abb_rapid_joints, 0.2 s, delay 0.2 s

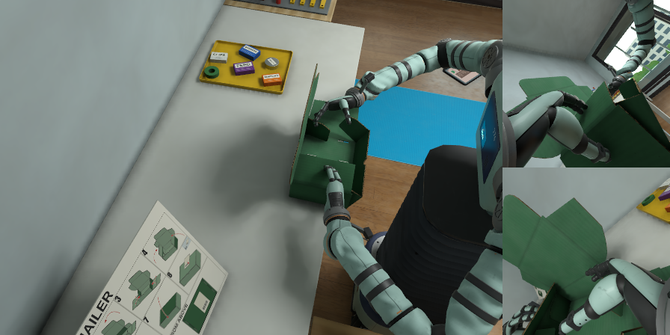R joints 23 57 -34 112 134 -13 24, 475 -115 902, -3 100 1, 98 3 -20, 81, tips 13 -8 104, 18 86 105, -2 88 105. L joints 24 55 -30 113 137 -32 -68, 446 101 882, 25 -70 -67, -23 63 -74, 73, tips 12 3 105, 18 -83 105, 4 -82 105. Torso joints 201. Base. Camera 485 774 1812, 15 -58 -80, -96 -27 1
T_ROB_R: MoveAbsJ [23.4,56.9,-34.3,112.2,133.9,-13.4,24.4], vmax, fine, tool0;
T_ROB_R: g_MoveTo 80.6;
T_ROB_R: Set_thumb [12.7,-8.1,104.0];
T_ROB_R: Set_index [18.0,86.2,105.2];
T_ROB_R: Set_middle [-1.7,88.1,105.3];
T_ROB_L: MoveAbsJ [24.0,54.8,-30.1,113.4,137.3,-32.0,-68.4], vmax, fine, tool0;
T_ROB_L: g_MoveTo 73.1;
T_ROB_L: Set_thumb [12.4,3.3,104.6];
T_ROB_L: Set_index [18.0,-82.5,105.4];
T_ROB_L: Set_middle [3.5,-82.3,105.4];
Set_torso [201.1];
Set_base [0.0,0.0,0.0];

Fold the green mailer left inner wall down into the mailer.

T_ROB_R: MoveAbsJ [23.0,56.6,-32.3,111.3,134.7,-19.2,21.3], vmax, fine, tool0;
T_ROB_R: g_MoveTo 80.1;
T_ROB_R: Set_thumb [11.7,-28.4,92.2];
T_ROB_R: Set_index [17.9,107.2,93.2];
T_ROB_R: Set_middle [-0.3,113.6,87.2];
T_ROB_L: MoveAbsJ [24.1,54.9,-30.3,113.2,137.1,-31.9,-68.3], vmax, fine, tool0;
T_ROB_L: g_MoveTo 71.3;
T_ROB_L: Set_thumb [13.0,4.0,103.9];
T_ROB_L: Set_index [18.0,-80.3,105.6];
T_ROB_L: Set_middle [3.7,-81.8,104.8];
